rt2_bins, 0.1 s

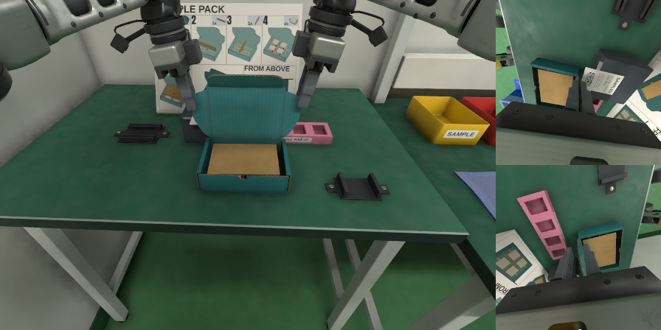R 585 -108 145, -1 17 -98, -100 4 1, 20. L 593 117 130, -3 -17 -99, 100 -4 -2, 2. Base. Head 0 40. Camera 125 0 357, 77 0 -64, 0 -100 0

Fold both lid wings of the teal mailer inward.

0 128 129 124 128 128 130 217 128 128 128 128 128 128 245 128 128 128 128 128
